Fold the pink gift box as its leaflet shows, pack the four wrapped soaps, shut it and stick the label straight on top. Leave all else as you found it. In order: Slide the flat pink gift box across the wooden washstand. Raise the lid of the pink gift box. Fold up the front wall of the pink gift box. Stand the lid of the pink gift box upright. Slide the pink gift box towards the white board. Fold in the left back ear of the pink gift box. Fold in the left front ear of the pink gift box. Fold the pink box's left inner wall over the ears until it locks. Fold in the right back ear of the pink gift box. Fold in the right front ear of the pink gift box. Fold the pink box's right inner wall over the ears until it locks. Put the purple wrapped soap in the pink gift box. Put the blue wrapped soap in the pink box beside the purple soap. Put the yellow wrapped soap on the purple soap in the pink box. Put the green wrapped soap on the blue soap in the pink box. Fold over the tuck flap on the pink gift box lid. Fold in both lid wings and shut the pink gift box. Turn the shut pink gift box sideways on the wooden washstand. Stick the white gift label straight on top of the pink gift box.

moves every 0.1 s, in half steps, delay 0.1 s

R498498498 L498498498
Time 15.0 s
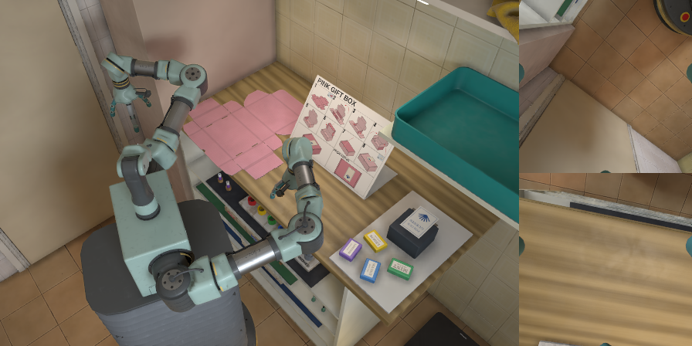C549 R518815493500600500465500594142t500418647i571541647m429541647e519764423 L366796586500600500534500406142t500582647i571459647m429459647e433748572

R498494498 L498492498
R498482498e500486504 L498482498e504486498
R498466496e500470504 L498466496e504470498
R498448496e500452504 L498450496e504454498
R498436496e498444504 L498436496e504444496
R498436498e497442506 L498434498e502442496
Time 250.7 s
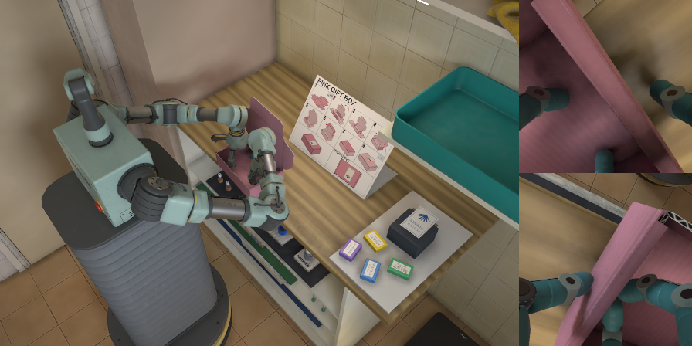C549 R490838529500600501443499582019t500481643i511513640m491513640e496789459 L465843570497600508448491585079t500550647i535477646m457474647e401795585

R512512499 Li519495502
Li520495501m505500500
R510512499 Li522494501
Li523494501m504501500
Li521494501
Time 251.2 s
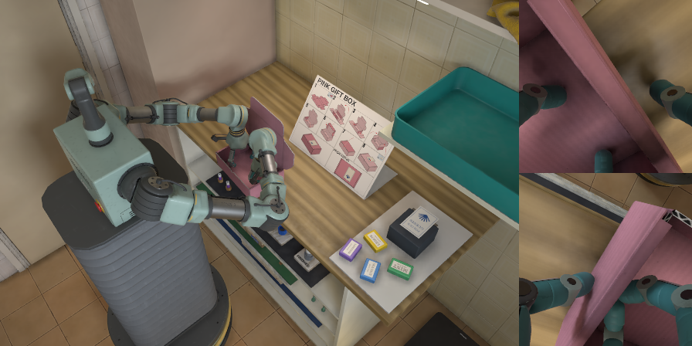C549 R491838529499600501443499582019t500481643i510514640m492514639e496789459 L465843571497600508448492585082t500550647i539476646m457473647e401795585

Li520495501
Lm504501501
hold
R508512497502500502500e491518493 Lm504501500
R508510497508500505500 Li509497500
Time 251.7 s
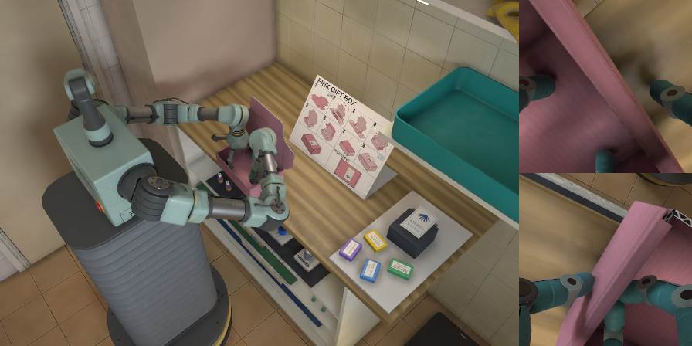C549 R491838529499600501443499582019t500482643i510514640m492514639e496789459 L465843570496600507448492585090t500550647i551473646m457474647e401794585

R509508495515500509500 Li505498501m504501500
R511506493523500514500 Li501499501
R511504493526500519500 Li497501502m504501501
R511502493528500519500 Li495501502
R509500495527500517500 Li493502502
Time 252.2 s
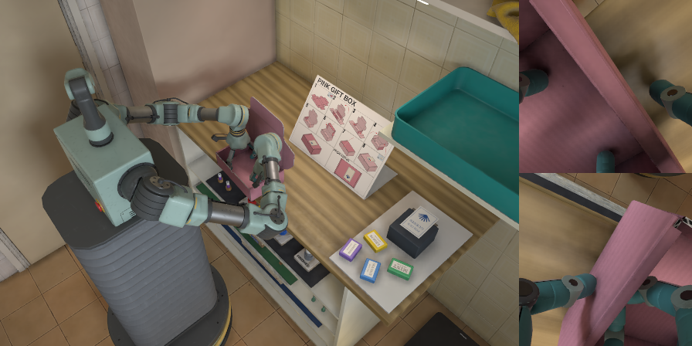C549 R491838528491599512444485581018t500484641i510515640m492515640e494793452 L465843570496600507449492585093t500550647i556471646m456475646e401794585

R509498495525500514500t500511496i493486494m506486494 Li491502502
R508498497517500510500 Li488503502
Li486503501
Li484504501m506500501
Li482504501m507499502
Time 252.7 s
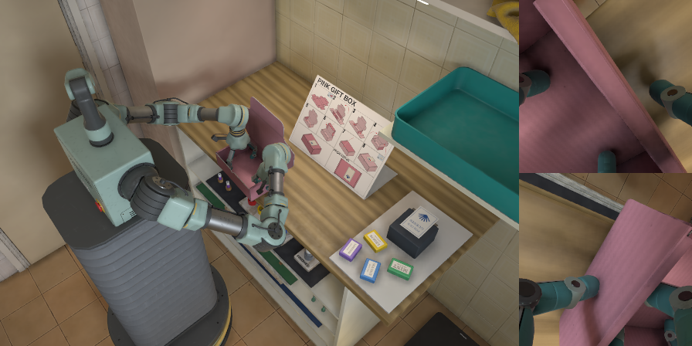C549 R491838528482595526446468578016t500486641i509515641m492515641e492797445 L465843570496600506449492586093t500550647i554472646m455476646e401794585

Rt500508497i493487493m507487493 Li481505501
Li479505501
Li480506500m508498501
Li482505500m508498501
R500500500500500500500 Lm509498501
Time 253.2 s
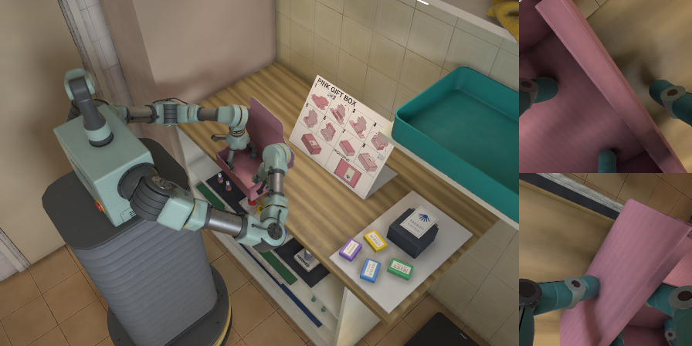C549 R491838528482595526446468578015t500486641i509514641m492514641e492797445 L465843570496600507449492586087t500550647i545474647m455476647e401795585

Li488504500
Lm509498500
Li494503500m508498500
Rt500506498i494493495m507492494 Li497502501
Rt500502499i498497498m502497498 Li500501502m508498501
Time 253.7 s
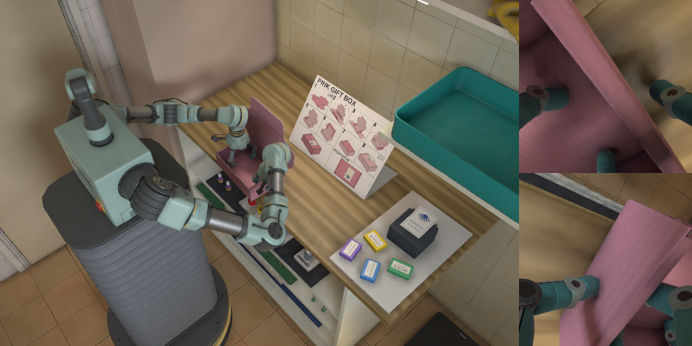C549 R491838528482595525446469578015t500486641i509514641m492514641e492797445 L465843570497600508449492586079t500550647i535477646m456475646e401795585

Rt500501500i500499500m500499500 Li503500502
Ri500499500m500499500 Li505499502m507497501
Li507498502
R502500504496500498500 Li509498502
R501500506493500493500 Li511498502
R501502508483500486500i499497499m501497499 Li512497502
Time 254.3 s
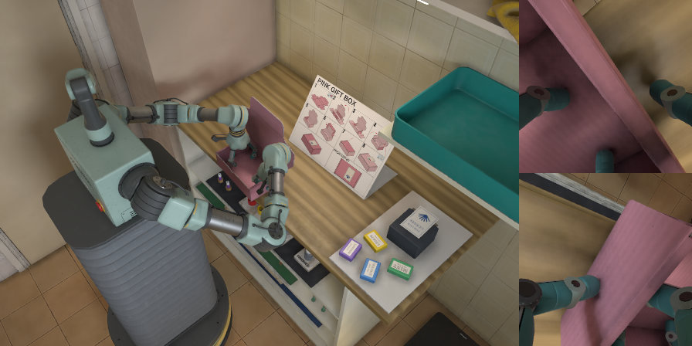C549 R492838528482595524446470578018t500486641i509516641m492516641e492797445 L466843570497600508448491585078t500550647i535477645m457475646e401795586

R497504510477500484500m501496499 Li514497502
R495506512474500481500i498496499 Li516496502m505498501
R495506512472500481500 Li517496502
R495506512475500484500 Li519496502m504499501
R495506510479500486500t500491505i513497506m489494507 Li521495502
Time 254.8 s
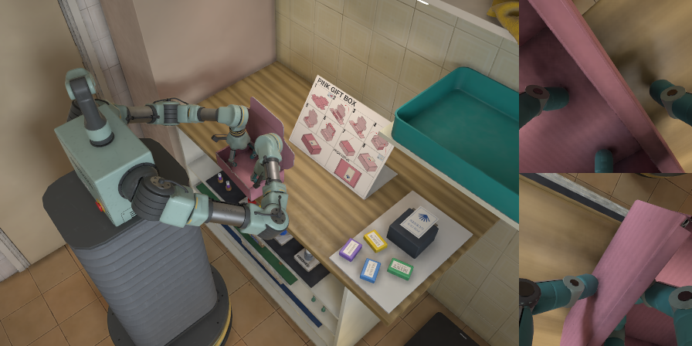C549 R492839528494600508443491582016t500484642i509514641m494514640e495792453 L466843571497600508448491585079t500550647i535477645m458474646e401795585

R495504506487500491500t500491505i513498506m490495507 Li522495502m503499501
Ri512499505 Li524494501
R500496496m499495502 Li525494501m501499501
R501494494t500499500m501495501 Li525494501m501500501
R503492494m502495500 Li523494500m500500501
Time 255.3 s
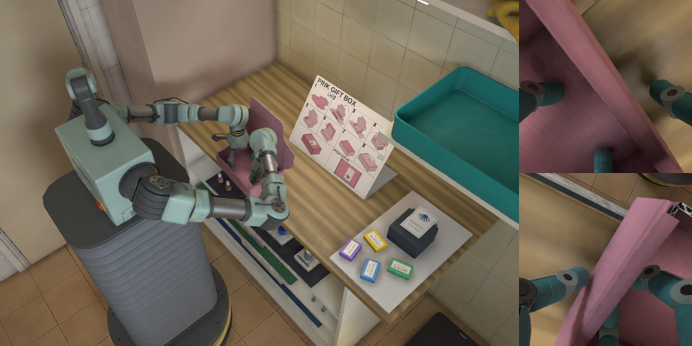C549 R491839529500600500443500582029t500475647i521513646m486512646e496789460 L466843571497600508448492585082t500550647i541476646m459474647e401794586

R503494494m504493499 Li520493500
Rm505493499 Li517494500m500500501
R502496496m505492499 Li512494500m500501501
Rm506491498 Li508496500
Rm507491498 Li504498501m500501501
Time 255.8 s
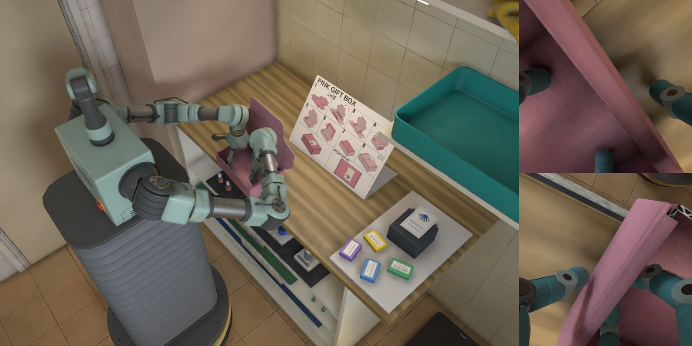C549 R491838529500600500443500582030t500475647i522513647m487512649e496789459 L465843570496600507449492586093t500550647i556473646m457474647e401794586

Rm508490497 Li500499501
Rm508490497 Li497500501
Rt500505498i494496497m510489493 Li494501502
Rt500514495i483490492m521483485 Li492502502
Rt500521491i474485485m530477476 Li489502502m501500501
Rt500519491i476485485m529477475 Li487503501
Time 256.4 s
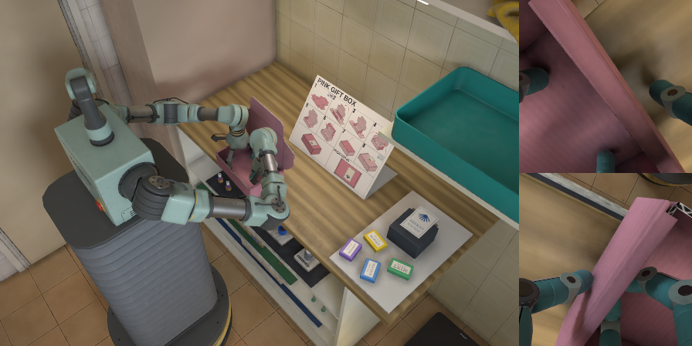C549 R491838529500600500443500582021t500480645i517511645m492511648e496789459 L465843570496600507449492586094t500550647i557472646m456475646e401795586

R503498494504500504500t500519491m523478479 Li485503501
R503496494509500507500 Li483504501
R503494494519500514500t500517491i483490489 Li481504501
R503492494525500516500m522484480 Li479504501m504499502
R503490492528500519500e487532447 Li478504500
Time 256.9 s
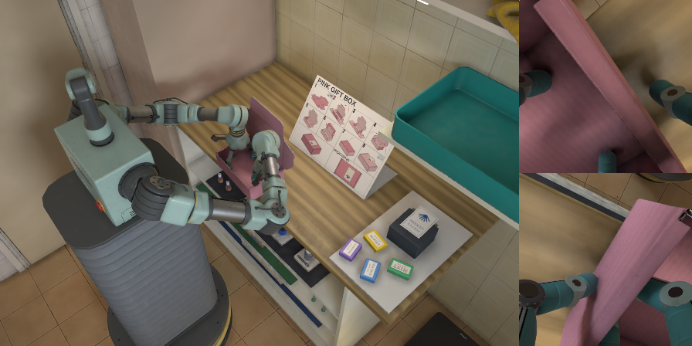C549 R492838529495600506443492582004t500485644i509505641m499504644e496790456 L465843570496600507449492586091t500550647i552473646m454476646e401795586

R503488492530500519500m523483480 Li479504500m504498502
R503488494529500517500i483490488m524482478 Li481504500m504498501
R505486494525500514500 Lm504498501
R504488496517500510500 Lm504498501
Li492502500
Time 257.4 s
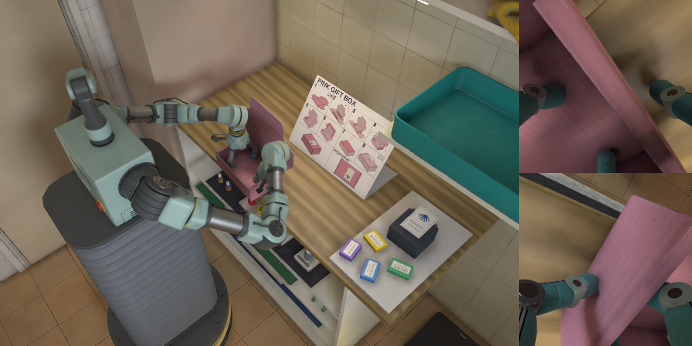C549 R492838528483595524446470578005t500485644i509506643m499505646e493796446 L465843570497600507449492586081t500550647i537476646m455476646e401795586

Rt500516492i482489487m523482478 Li496501501m504498501
Li499500501
Li502499502
Li504499502
Li507498502
Li509498502
R502490500498500498500 Li510498503m503499502
R502494500492502495500 Li512497503
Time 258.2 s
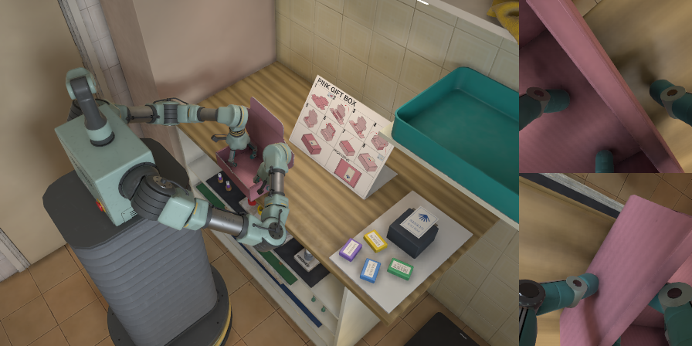C549 R492838528482595526446468578005t500485644i509506643m499505646e492797445 L465843570497600508449492586078t500550647i534476645m457474646e401795586

R500498502485502489500 Li514497503m502499502
R498504504479502486500 Li516497502
R497510506474500481500 Li518497502m501500501
R497514506472500481500 Li520496501m500500501
R497518506473500483500 Li521496501
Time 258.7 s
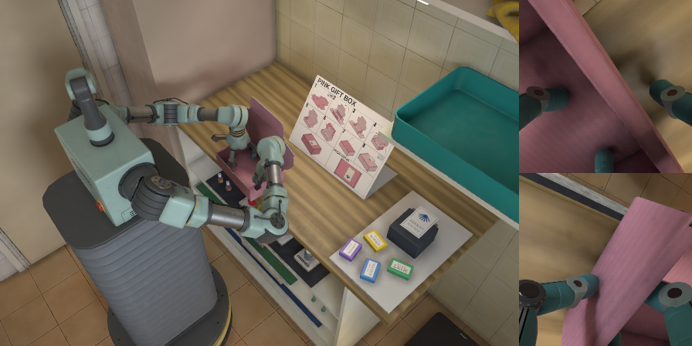C549 R492839528491599513444485581004t500486644i510506642m500505645e494793451 L466843570497600508449492585078t500550647i535476646m458474647e401795586

R498520504477498486500 Li522496501m500500501
R498518502485498491500 Li521495501m500500501
Lm500500501
Li518495501
hold
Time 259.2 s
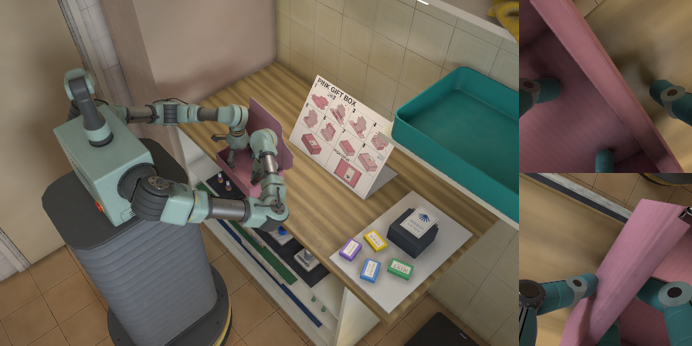C549 R492839529500600500443500582004t500485644i510505642m500504645e496789459 L465843570497600507449492585086t500550647i546475646m457474647e401795585

Li513497500
L490524499t500499500i507497500m501501500
R500512500 L490504499i498500500
R500506500 L490474499i494500500m501501500
R500500500 L490436499502500500500t500499500
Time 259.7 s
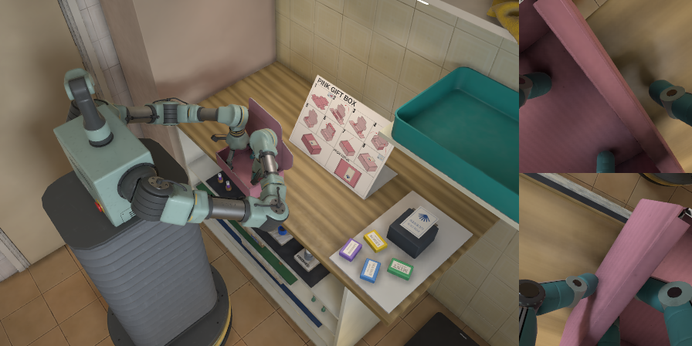C549 R492839529500600500443500582004t500485644i510505642m500504645e496789459 L465843570496600507449492585091t500550647i553472646m455475646e401794585

R498494498 L492396499497498494500i495502500
R496494498 L486380497487496485500i495503500e485438555
Rt500517491 L476384496478494476500i495503500
L460406502471492469500t500496499i496502500m505503499
L445426513469490465500t500499500m501500500
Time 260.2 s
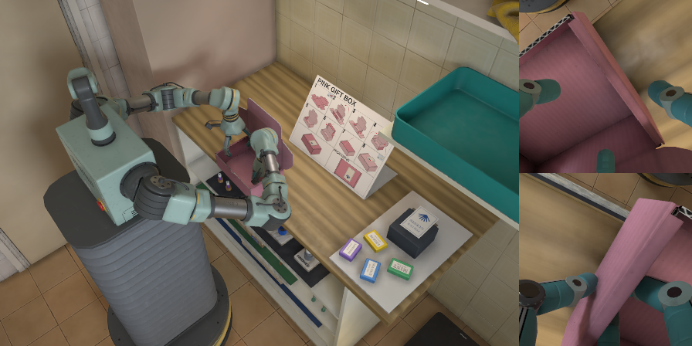C549 R492839529500600500443500582004t500485644i510504642m500504645e496788459 L463823569505600500447502584083t500549647i544475646m457476647e399784595

L429448527467490465500t500501500
R498496500 L418462538467490465500e364552533
R508496497 L411470544469492465500m499499500e353558520
R519496494 L407472545469490465500e347558507
R533496487e497506492 L407472545469492465500e346550497
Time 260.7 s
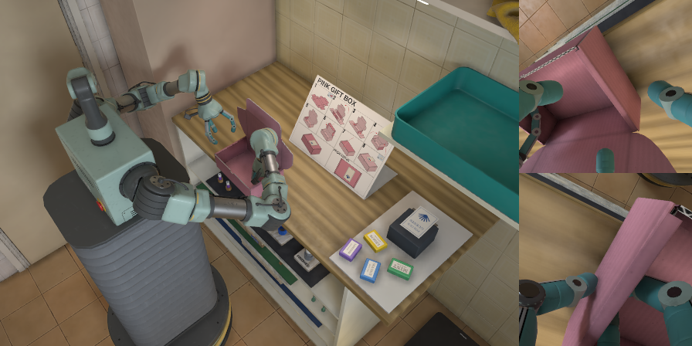C549 R493838528500600500443500582004t500485644i510504642m500504645e496788458 L448813575531593479446536576082t500549646i542476646m458476647e373790604

R544498484 L407472543469490465500e347544487
R552498481 L418474540473492469500e365534481
R556500481 L431478534476492474500
R556498479 L456484522486496483500
R556498479502498498500m522483480
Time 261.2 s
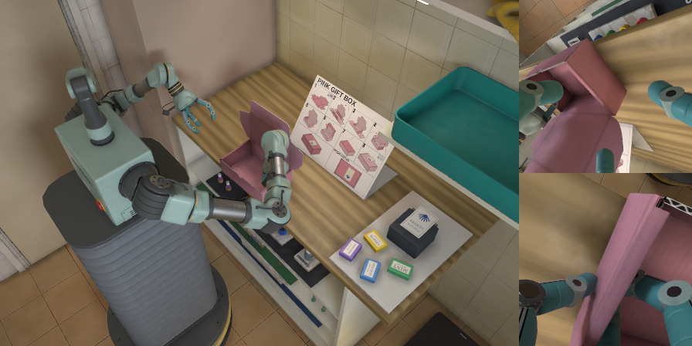C549 R502838526500600500443500582004t500485644i510504642m500504645e496789456 L431807584553577464453562563082t500549646i542476646m458475647e342799602

R556498479502496498500
R554498481 L500496498500500500500
R548498482500496500500
R540496484
R527496489 L498498498
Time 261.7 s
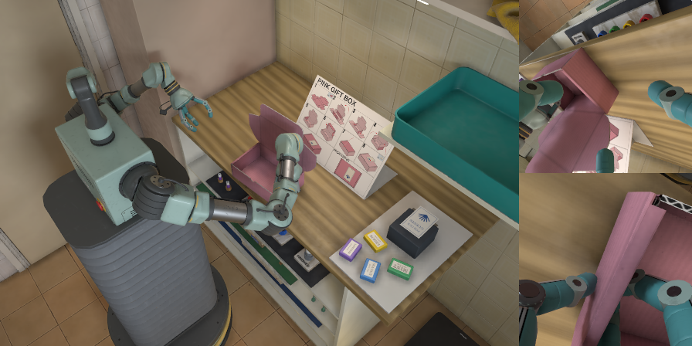C549 R514839522500600501441499581005t500485644i511503642m501504645e497788453 L429807584555575463454564562082t500549646i542476646m458475647e337800601

hold
hold
hold
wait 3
R496496496
hold
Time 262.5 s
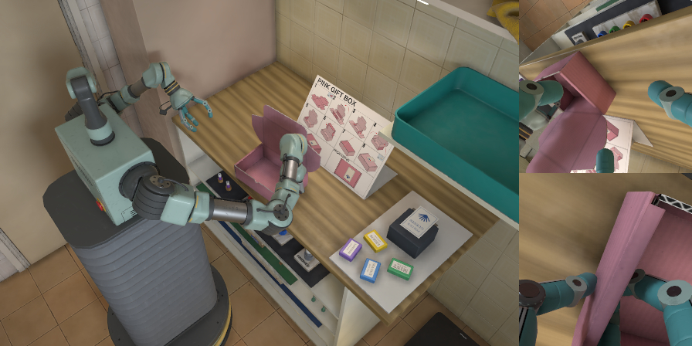C549 R517838521500600500440500580005t500484644i511503642m501504645e498787453 L429807584555575463454564562082t500549646i542476646m458475647e337800601

hold
Rm521482480
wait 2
R498498498500504500500
R500498498500510500500
R500498498500518500500
R500496498500522500500
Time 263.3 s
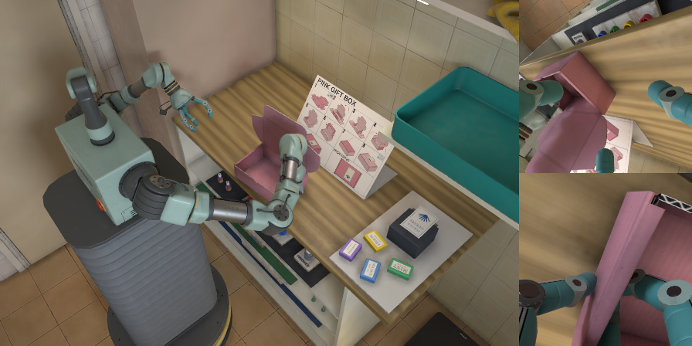C549 R516838521500600500442500581005t500484644i511503642m501504645e498787453 L429807584555575463454564562082t500549646i542476646m458475647e337800601

R500496498500526500500
R500496498500526500500
R500496500500522500500
R498496500500518500500
hold
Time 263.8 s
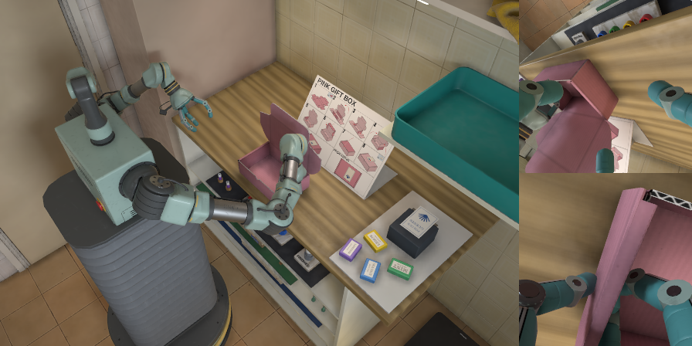C549 R517838521500600500457500590005t500484644i511503642m501504645e498786453 L429807584555575463454564562082t500549646i542476646m458475647e337800601

hold
Rt500518490m519482480
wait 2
Rt500509496i490496495m511490491
Rt500500501i499500500m501500500
Rt500499500i501501500m499501500
Rt500498500i502501500m498501500
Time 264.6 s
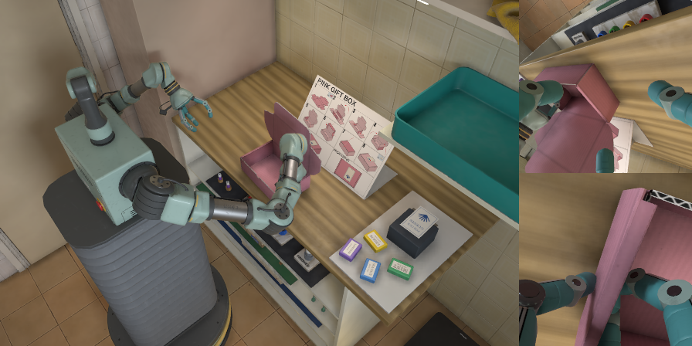C549 R517838521500600500461500592006t500483645i512503643m501505646e498786453 L429807584555575463454564562082t500549646i542476646m458475647e337800601

Rt500497499i502501499m497501499
Rt500491500i507505501m488504500
Rt500486501i509508503m476509500
Rt500490501m477509501
Rt500497501i505505502m486505501
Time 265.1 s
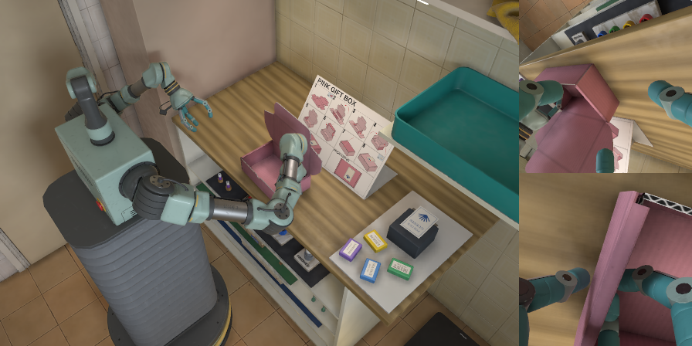C549 R517838521500600500461500592024t500473645i518508644m490509645e498786453 L429807584555575463454564562082t500549646i542476646m458475647e337800601

Rt500503501
R498498500i502502501
Rt500502500
R498498502
hold
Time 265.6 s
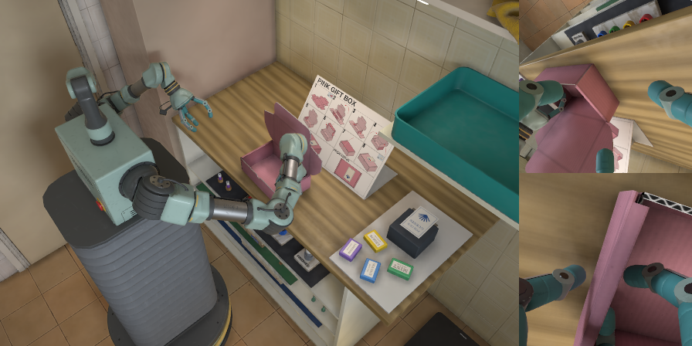C549 R517838521500600500461500592039t500472647i523513646m476514646e498786453 L429807584555575463454564562082t500549646i542476646m458475647e337800601

R498482500t500491500i508505500m493504500
R498458500t500483500i515509500m486508500
R498426496502502500500t500481500i517510500m483510500
R495406487502506500500t500487500e525446492
R494406477500516500500e524444482
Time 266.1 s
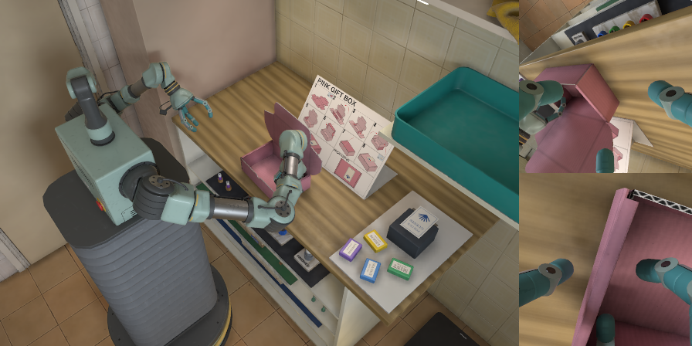C549 R516833522500600500461500592067t500457647i536521647m465521647e500783453 L429807584555575463454564562082t500549646i542476646m458475647e337800601

R493430469500528500500
R491454463500538500500
R490468457500544502500
R488472453500546502500
R488472453500548502500
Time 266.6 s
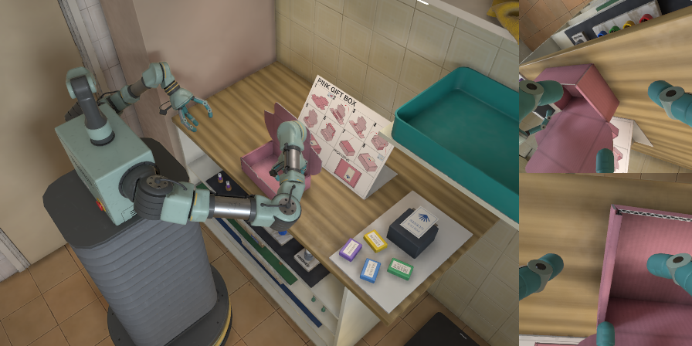C549 R515819516500600501480500598081t500451647i542524646m458524646e504773446 L429807584555575463454564562082t500549646i542476646m458475647e337800601

R488472453500548500500
R488472453500548500500
R489472451500546500500
R489472451500546502500
R487472451500546502500
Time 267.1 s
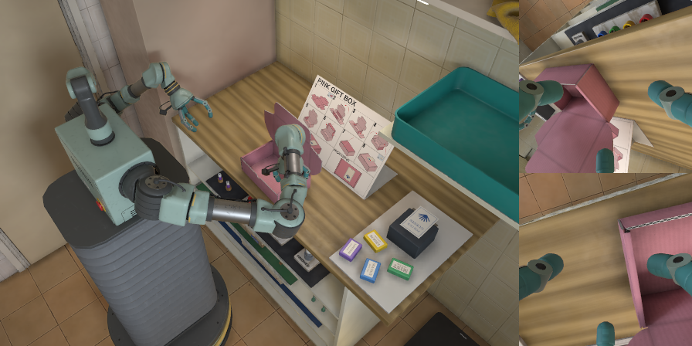C549 R513814506500600500515499599081t500451647i542524646m458525646e506765436 L429807584555575463454564562082t500549646i542476646m458475647e337800601

R488472453500546502500
R488474457500544500500
R489476463500538500500
R491482471498526500500
hold
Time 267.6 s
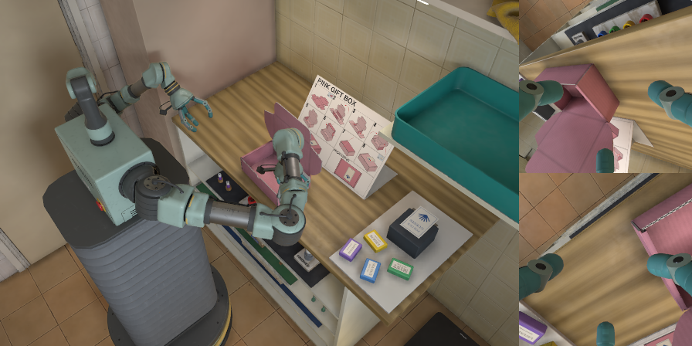C549 R511809496500600501547499588081t500451647i542524646m458525646e506759426 L429807584555575463454564562082t500549646i542476646m458475647e337800601

R497494494500506500500
R498498498
hold
hold
B501497500
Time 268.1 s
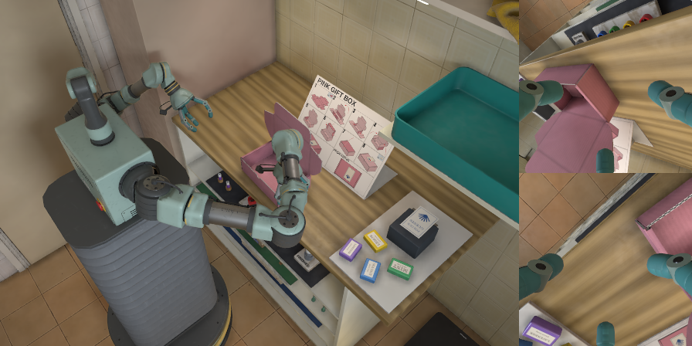C549 R510808494500600500553500585081t500451647i542524646m458525646e506757424 L429807584555575463454564562082t500549646i542476646m458475647e337800601

B502487500
R500498498 B505473500
B507458500
B510447500
B511439500
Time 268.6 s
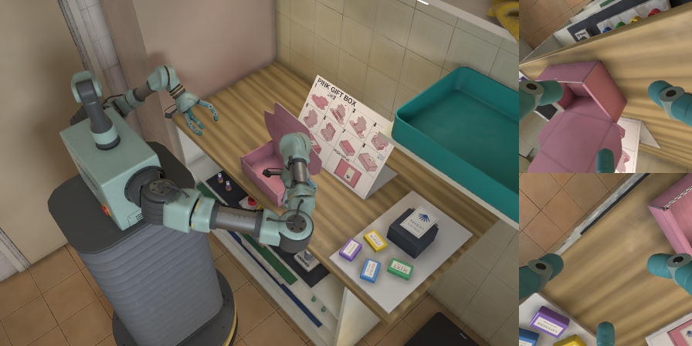C549 R518807487500600500552500585081t500451647i542524646m458525646e512757418 L437807577556574463455564562082t500549646i542476646m458475647e344800595

B512435500
B512436500
B511441500
B509450500
B507461500
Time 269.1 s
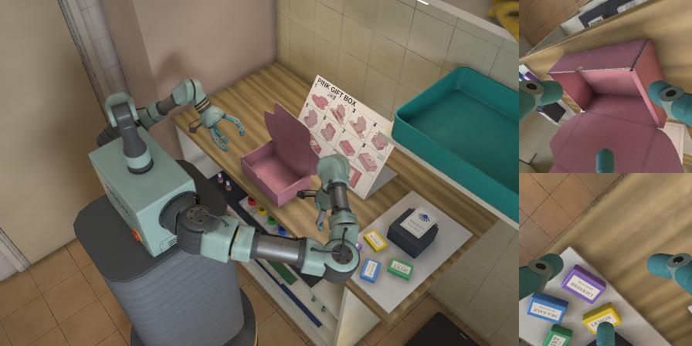C549 R543808466500600501552500585081t500451647i542524646m458525646e536757398 L462807555555575464454564562082t500549646i542476646m458475647e367800574

B505474500
hold
hold
hold
hold
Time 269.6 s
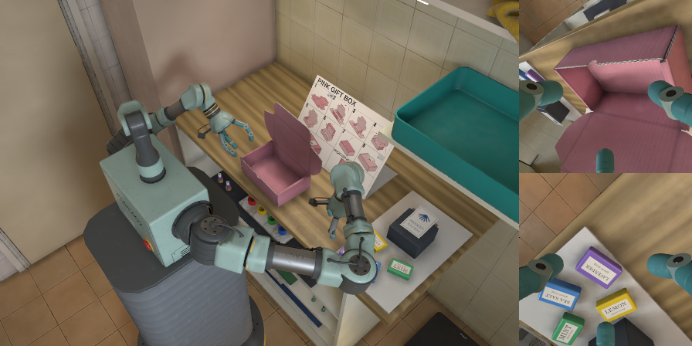C549 R550808460500600500553500585081t500451647i542524646m458525646e545757390 L469807550555575463454564562082t500549646i542476646m458475647e376800566

hold
R505502492500500502500
R503500494e500512504
Re500512504
hold
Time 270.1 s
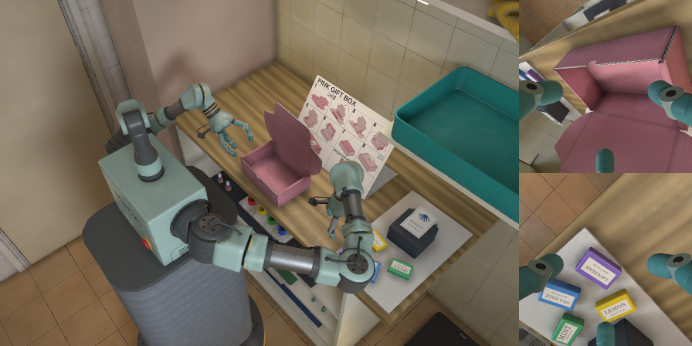C549 R550808460499600500552500585081t500451647i542524646m458525646e545757390 L469807550555575463454564562082t500549646i542476646m458475647e376800566

hold
hold
hold
R503502494t500501500i499500500m501499500 L498498500
R522520482500506500500t500503500i496498500m504498500 L495496514500502500500
R544540464500512500500t500507499i491495499m509495499 L491494533
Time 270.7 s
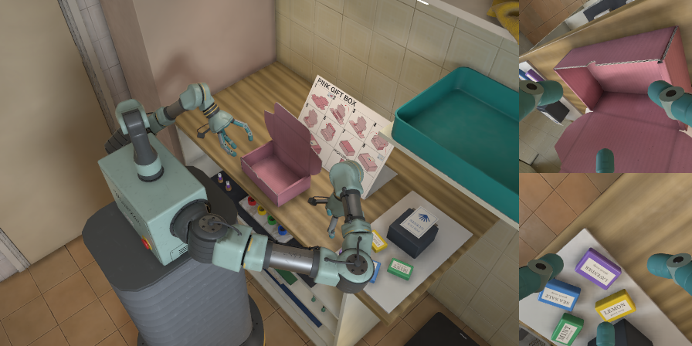C549 R549808460499600500552500585081t500451647i542524646m458524646e545759390 L468807550555575463454564562082t500549646i542476646m458475647e376800566

R561556452500516500500t500501500i499500500m500499500 L485494555500506500500
R565560448500516498500i502501500m498501500 L484496567500506500500
R559554453500514498500 L482498567498508500500e497484510
R546544462500512498500 L485496557
R528526477 L489496535
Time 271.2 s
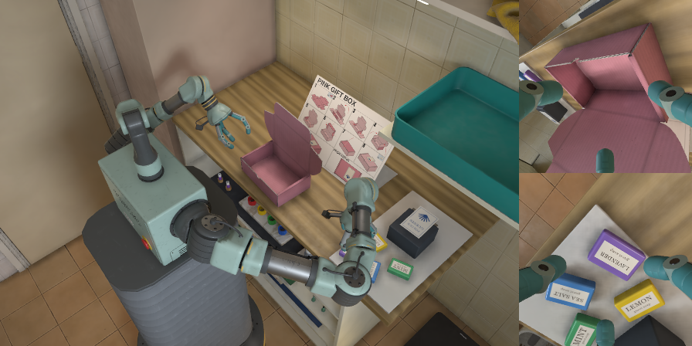C549 R561818452499600500560500580076t500454647i539523646m460523646e542764384 L466807561554575461456564563082t500549646i542476646m458475647e374796569

hold
L498498504
hold
R498498498
L498498498 B500501500
B500507500
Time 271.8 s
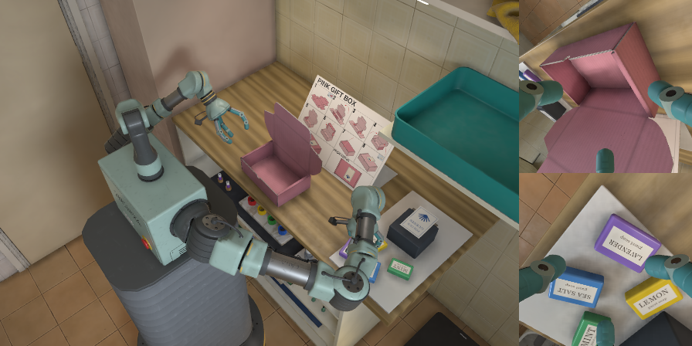C549 R565822449500600500563500578077t500453647i540523646m460523646e541766382 L465806565553574460457565563082t500549646i542476646m458475647e374795569

B500516499
B500521499
L491500507500500498500 B500516499
hold
hold
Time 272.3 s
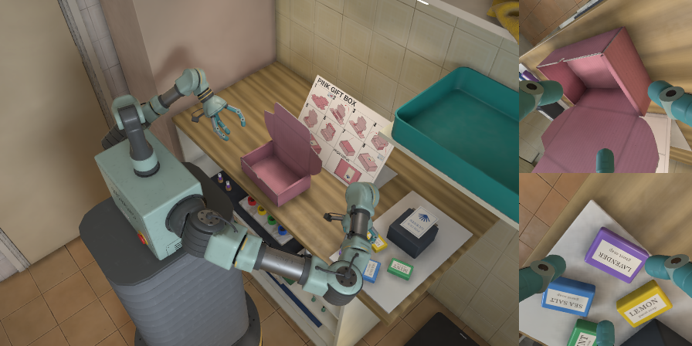C549 R560822454500600500563500578077t500453647i540523646m460523646e537766387 L460807571554574460458565563082t500549646i542476646m458475647e370795574

hold
hold
hold
hold
hold
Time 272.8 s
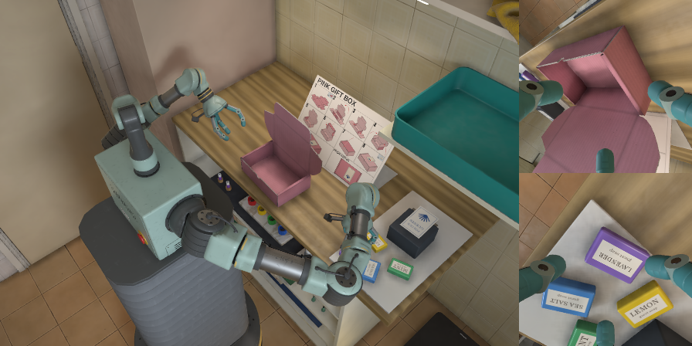C549 R561823453500600500563500578077t500453647i540523646m460523646e537766387 L461806570554575460458564564082t500549646i542476646m458475647e370795574

hold
hold
hold
hold
Re497522508
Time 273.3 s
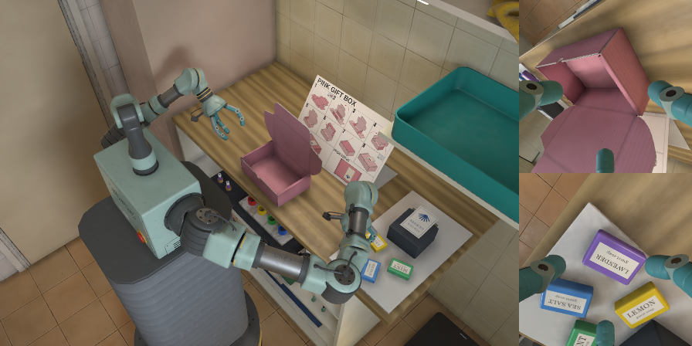C549 R561822454500600500563500578077t500453647i540523646m460523646e537766387 L461806571554574460458565564082t500549646i542476646m458475647e370795574

Re493538511
Re491550515
Re489550515
Re488548517
Re488548519
